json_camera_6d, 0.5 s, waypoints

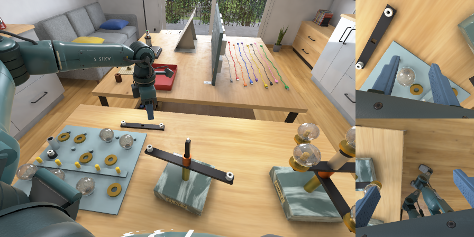R 530 170 120, 0 75 66, 18 65 -74, 110. L -103 -24 628, 0 75 66, 28 64 -72, 45. Base. Head 28 42. Camera 577, 0 -74 -67
{"right": {"position": [0.530, 0.170, 0.120], "rotation": [0.984, -0.119, 0.136, 0.181, 0.649, -0.739], "gripper": 0.110}, "left": {"position": [-0.103, -0.024, 0.628], "rotation": [0.959, -0.187, 0.211, 0.282, 0.636, -0.718], "gripper": 0.045}, "base": [0.000, 0.000, 0.000], "head": [0.488, 0.735]}

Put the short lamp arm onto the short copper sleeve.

{"right": {"position": [0.530, 0.169, 0.120], "rotation": [0.984, -0.119, 0.136, 0.181, 0.649, -0.739], "gripper": 0.110}, "left": {"position": [-0.165, -0.004, 0.776], "rotation": [0.994, 0.074, -0.074, -0.105, 0.664, -0.740], "gripper": 0.045}, "base": [0.000, 0.000, 0.000], "head": [0.487, 0.734]}
